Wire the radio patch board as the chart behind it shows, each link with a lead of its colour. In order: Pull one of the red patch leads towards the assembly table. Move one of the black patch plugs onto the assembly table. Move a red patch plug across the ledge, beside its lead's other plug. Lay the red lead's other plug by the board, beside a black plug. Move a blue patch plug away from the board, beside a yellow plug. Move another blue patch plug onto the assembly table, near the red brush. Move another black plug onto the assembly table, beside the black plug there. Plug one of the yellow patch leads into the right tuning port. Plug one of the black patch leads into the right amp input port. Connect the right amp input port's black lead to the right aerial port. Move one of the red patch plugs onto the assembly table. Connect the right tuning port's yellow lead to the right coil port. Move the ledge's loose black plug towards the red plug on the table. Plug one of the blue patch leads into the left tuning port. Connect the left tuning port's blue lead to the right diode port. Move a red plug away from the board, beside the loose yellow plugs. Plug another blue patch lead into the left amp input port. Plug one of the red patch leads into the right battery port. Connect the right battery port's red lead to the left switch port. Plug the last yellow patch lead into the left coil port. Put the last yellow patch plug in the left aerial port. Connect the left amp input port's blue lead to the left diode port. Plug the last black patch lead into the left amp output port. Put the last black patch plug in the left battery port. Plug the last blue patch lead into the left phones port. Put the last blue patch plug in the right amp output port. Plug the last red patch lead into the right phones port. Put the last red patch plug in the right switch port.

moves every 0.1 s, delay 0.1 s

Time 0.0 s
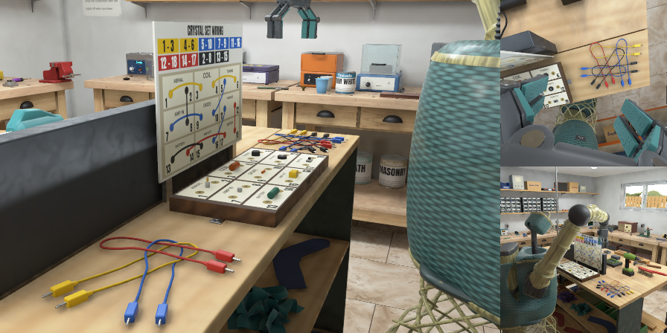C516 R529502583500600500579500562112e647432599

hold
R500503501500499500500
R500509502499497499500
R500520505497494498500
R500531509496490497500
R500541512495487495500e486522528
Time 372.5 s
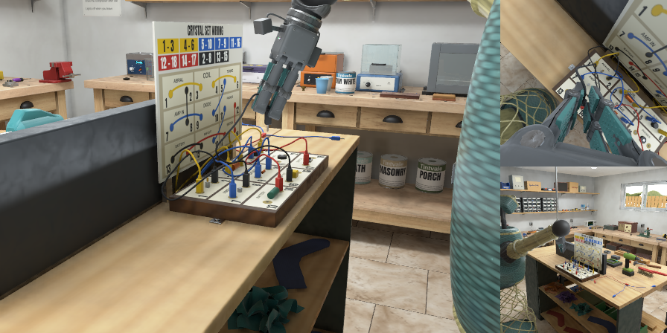C516 R508530467464593494481499598011e618457549

R494531482499477501500e480524507
R497538491499478500500e485530510
R498540495499479500500e487530509
R499539496499480500500e488529508
R500533496500485500500e491524507
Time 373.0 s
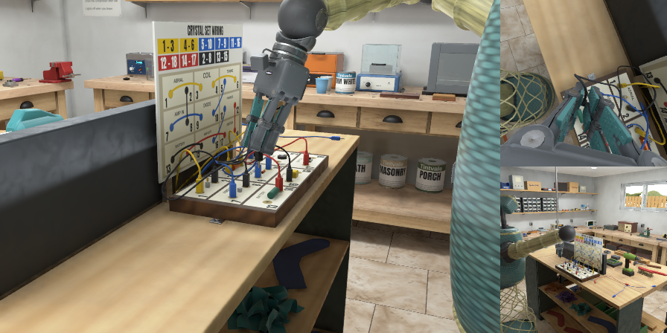C516 R505547458469593479443500582011e607468552

R502525498500490500500e495517505
R507515499e501510503
R510507501
R509503501
R506501501
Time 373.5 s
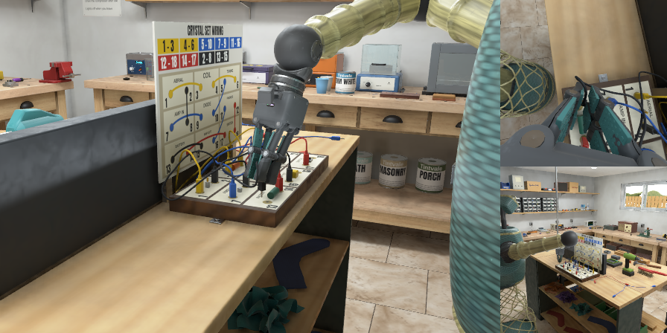C516 R507558457473593474430500572011e605476555

R503500500
hold
hold
hold
R500501502
R501503504
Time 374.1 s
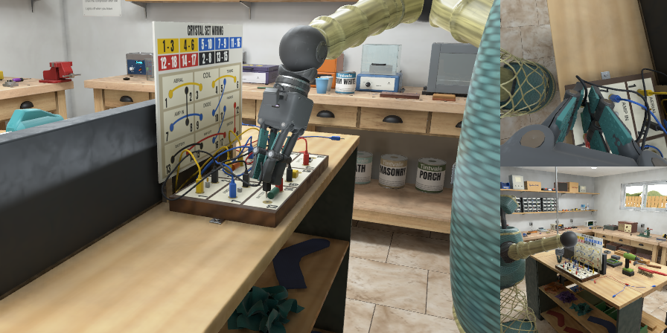C516 R509559458473593474431500572011e607476555

R501504504
R501504504
R501503502
R501503501
R500504500
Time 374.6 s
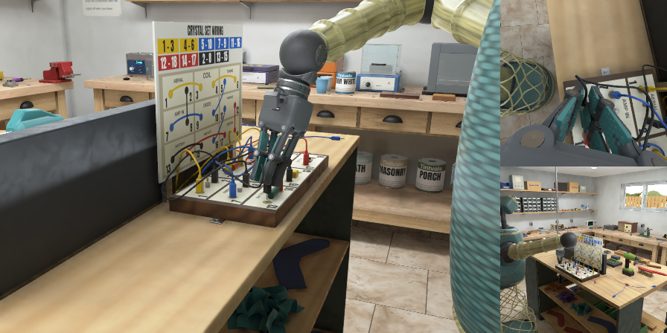C516 R509560460473593474431500572011e608478556

R500505500
hold
R500501499
hold
hold
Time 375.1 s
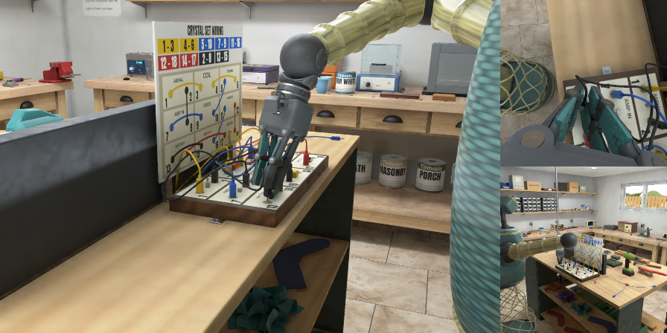C516 R509562460473593474431500572011e608478556

R499502500
R500504500
R500504500
R500504500
hold
R500502500500500500513
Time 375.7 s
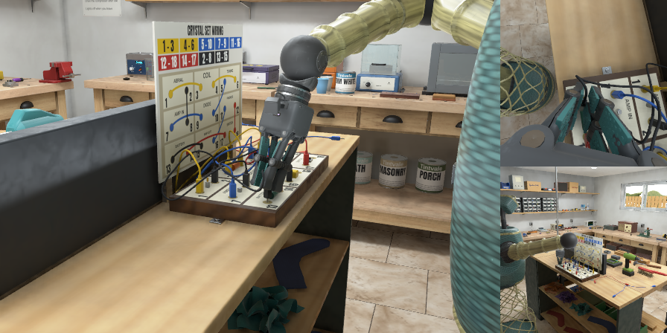C516 R509563460473593474431500572011e608479556

hold
R500500499
hold
R499499499
R498499499
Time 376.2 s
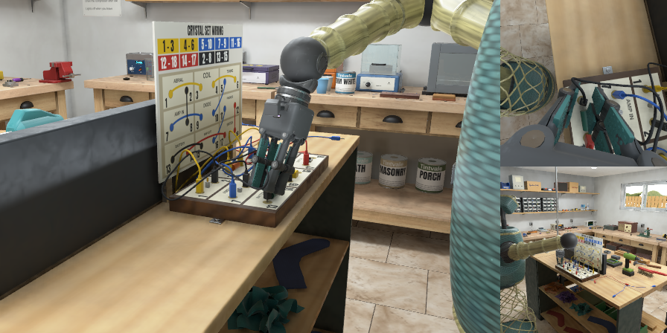C516 R509563460473593474430500572024e608479556

R497499498
R496499497
R496499496e494501499
Re496502500
hold
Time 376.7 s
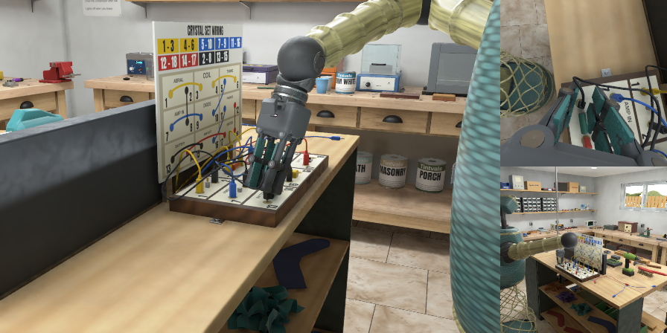C516 R508563459473593474430500572024e606478556

hold
hold
hold
R500500500500500500476
hold
hold
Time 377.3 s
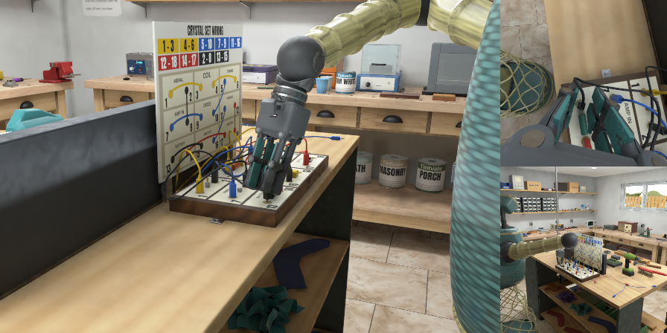C516 R508563458473593474430500572016e606479556

hold
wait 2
R500503499
R499506499
R499510499
R499512499
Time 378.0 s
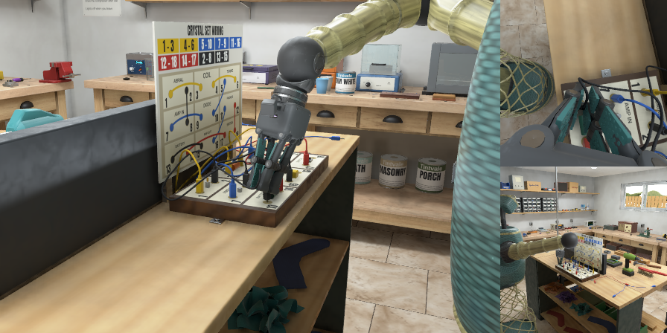C516 R508563458473593474430500572011e605479556

R498514498
R498515498
R498515498
R498512499
R499506499
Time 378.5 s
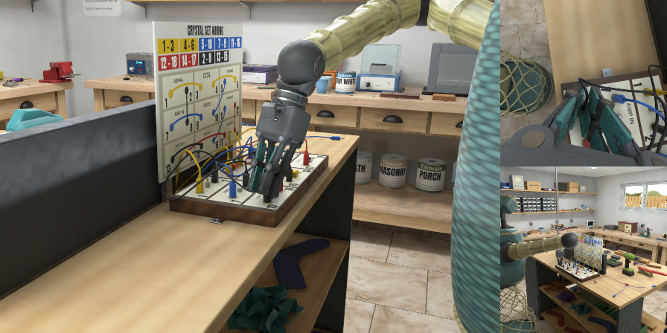C516 R508565458473593474431500572011e605479556

R499501500e500503500
R499499500e500502500
Re499502500
R499498499
hold
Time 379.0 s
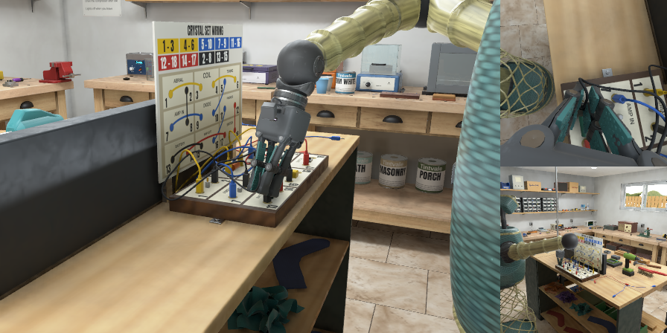C516 R508565458473593473430500572011e605480556

hold
R499502499
R499505499
R499509499
R499512498
R498514498
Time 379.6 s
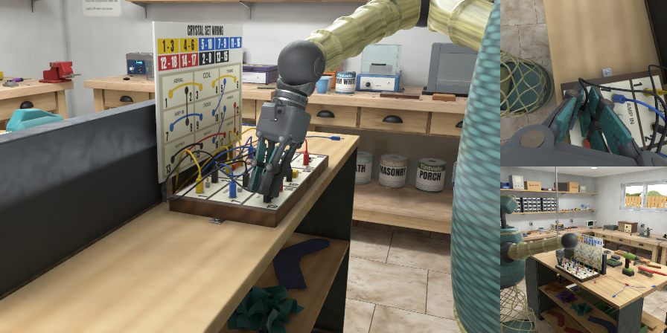C516 R508565458472593474431500572011e605479556

R498516498
hold
R498515498
R499508499
R500502500
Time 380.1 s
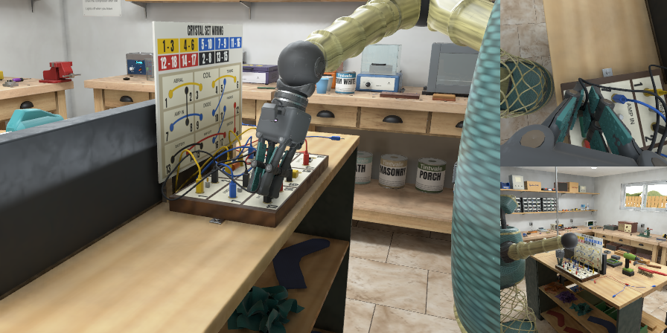C516 R508565458472593474431499572011e605479556

R500500500
R500499500
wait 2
R500499499501500500513
Re498503500
hold
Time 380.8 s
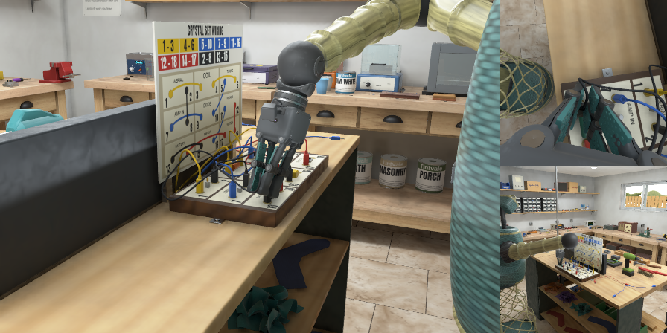C516 R508565458472593474430500572011e605479556

hold
R500498501
R501494501
R504488503500500499500
R506481505
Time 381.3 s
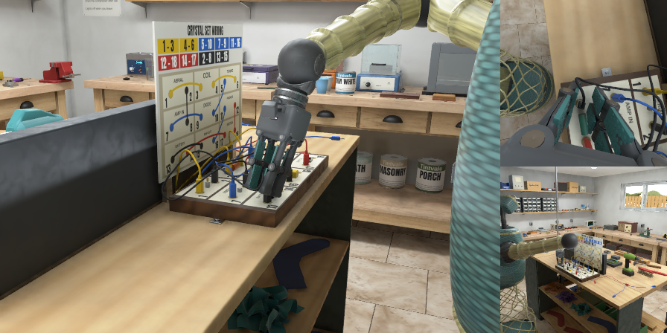C516 R508564459473593474430499572024e606479556

R510475509503500497500
R515473514506500494500e515482497
R516469515508500492500e511478494
R513464513509500490500e504471490
R509464508508500490500e497470488
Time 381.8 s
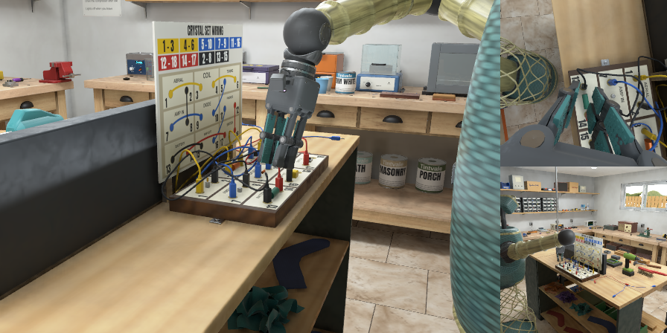C516 R514551465479596481431499572024e613471555

R504472503506500493500e495477490
R501483502504500496500e495486493
R501493501
hold
hold
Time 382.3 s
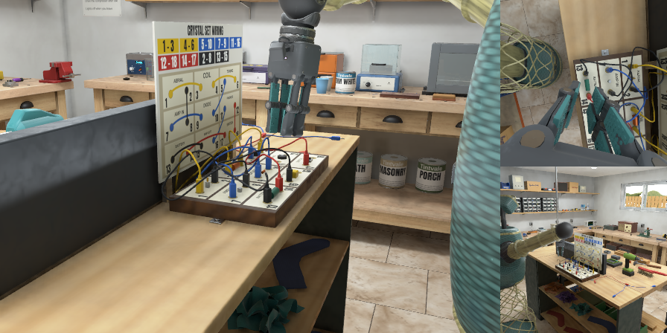C516 R517538467489599490431500572024e613461550

hold
hold
hold
R499501500
hold
hold
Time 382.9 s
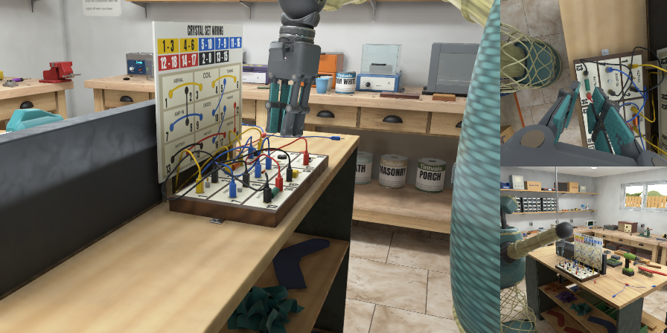C516 R517539467489599490431500572024e612461550

R500500500
hold
R500499500
R501495503
R503490507500502499500
R505486516501504499500
R507484525501505499500
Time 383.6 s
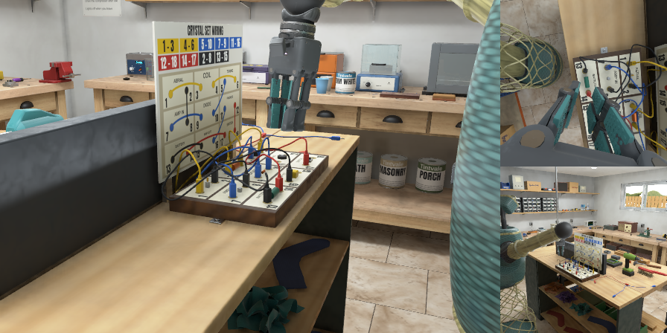C516 R518535471490599491433500574024e616460551

R511485535501507499500e533507506
R514489543501508499500e539512508
R515495549501509499500e540514507
R515499551501509499500e540516506
R516501551501508499500e538518505
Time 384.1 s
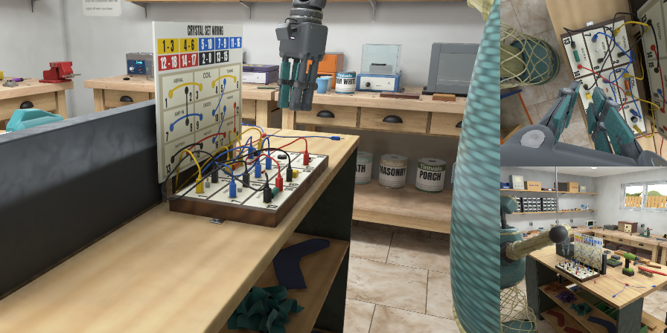C516 R524530492490599493443500582024e632464553

R516501551501508499500e536517503
R516502552501509499500e534517502
R516502552501509498500e530516501
R515501551502508498500e527513500
R515501551502508498500e526514500
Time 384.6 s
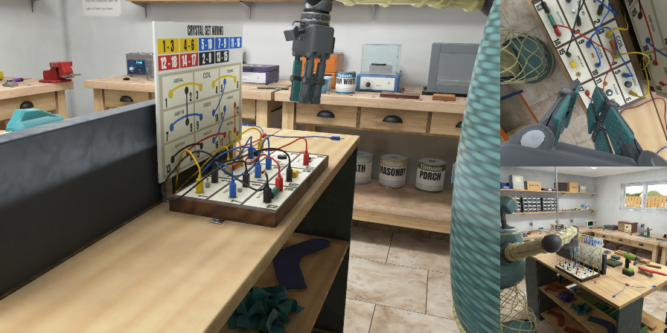C516 R532531519491599495456501590024e651474556

R516501552501509499500
R516502552501509499500
R516502552502508498500
R515501551502508498500e514511499
R515503551501509498500e514511499
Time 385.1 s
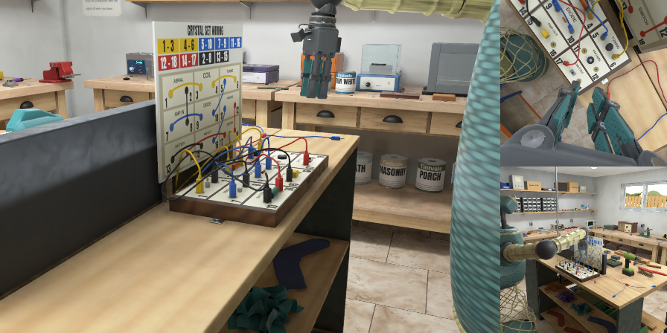C516 R541532550493600497472500596024e665482555

R515505551501509499500e511510499
R515509551501508499500e509511500
R514513549501508498500
R514517548501509498500
R514519548502509499500
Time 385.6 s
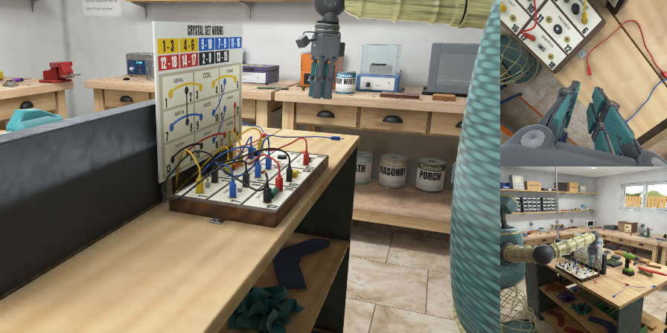C516 R548536575495600498486501599024e669487555

R514520548502508499500
R515520548501508499500
R514521548501509498500e496509503
R514521547501509498500e494506503
R514521548501508499500e493505503
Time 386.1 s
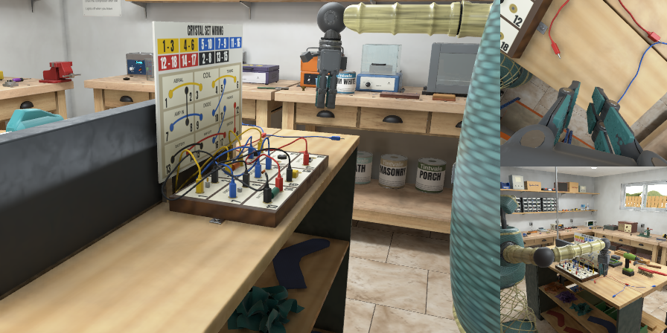C516 R556547601497600499502501600024e670490556

R513520546501508499500e490504504
R513524543501509498500
R510526538501508499500
R508526530501507499500
R506524521502506499500
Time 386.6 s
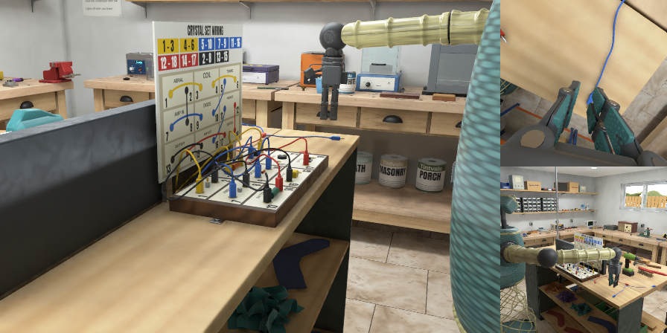C516 R563560624499600499517502599024e664492558

R503518512502505499500
R500512506
R499505501501501500500
hold
hold
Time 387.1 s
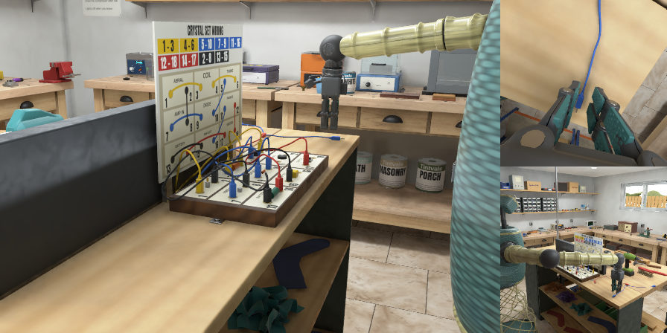C516 R565568629500600500523500597024e661494559

hold
hold
hold
hold
R499499499
